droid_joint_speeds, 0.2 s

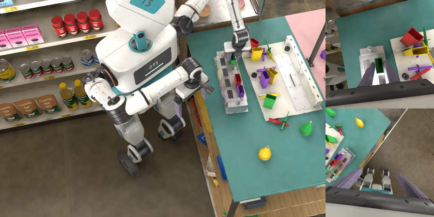R joints 122 10 -89 90 -59 96 -98, 373 14 367, 0 0 -100, 0 -100 0, 128. L joints 36 111 -66 130 83 -73 -9, 186 487 91, -21 14 -97, 56 83 0, 37. Torso joints 375. Base. Camera 964 -540 1728, -42 29 -86, 64 76 -6

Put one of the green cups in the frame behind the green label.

[0.00, 0.00, 0.00, 0.00, 0.00, 0.00, 0.00, 0.00, 0.00, 0.00, 0.00, 0.00, 0.00, 0.00, 0.00, 0.69, 0.000, 0.000, 0.000, 0.00]
